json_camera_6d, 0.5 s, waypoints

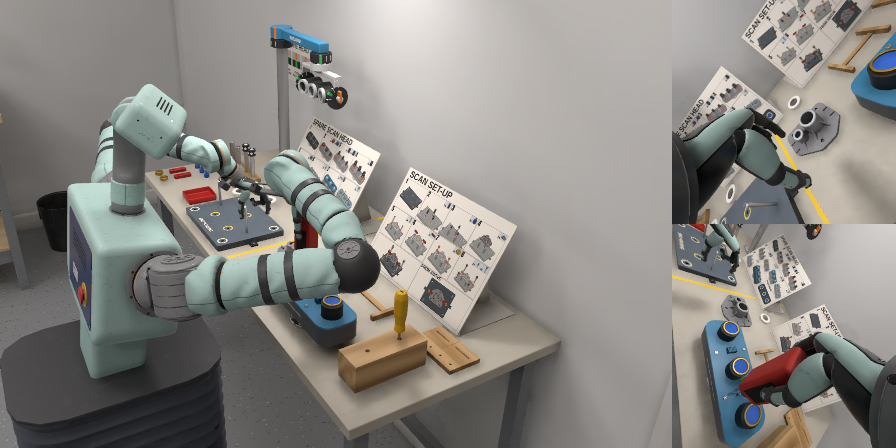R -67 15 1424, -1 89 45, 44 -40 80, 36, tips 15 14 105, 16 62 105, 3 62 106. L -223 -30 1758, -2 89 46, -91 18 -38, 40, tips 13 -3 105, 13 -75 105, 6 -37 62. Base. Camera 1746, 1 -89 -46
{"right": {"position": [-0.067, 0.015, 1.424], "rotation": [-0.897, -0.206, 0.392, 0.443, -0.397, 0.804], "gripper": 0.036, "thumb": [0.015, 0.014, 0.105], "index": [0.016, 0.062, 0.105], "middle": [0.003, 0.062, 0.106]}, "left": {"position": [-0.223, -0.030, 1.758], "rotation": [0.417, 0.423, -0.805, -0.909, 0.176, -0.378], "gripper": 0.040, "thumb": [0.013, -0.003, 0.105], "index": [0.013, -0.075, 0.105], "middle": [0.006, -0.037, 0.062]}, "base": [0.000, 0.000, 0.000]}

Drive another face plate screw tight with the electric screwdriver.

{"right": {"position": [-0.105, -0.062, 1.469], "rotation": [-0.617, -0.361, 0.699, 0.787, -0.266, 0.557], "gripper": 0.021, "thumb": [0.014, 0.039, 0.099], "index": [0.017, 0.047, 0.101], "middle": [0.003, 0.054, 0.103]}, "left": {"position": [-0.224, -0.031, 1.759], "rotation": [0.417, 0.423, -0.804, -0.909, 0.176, -0.378], "gripper": 0.040, "thumb": [0.013, -0.004, 0.105], "index": [0.013, -0.075, 0.105], "middle": [0.006, -0.037, 0.062]}, "base": [0.000, 0.000, 0.000]}
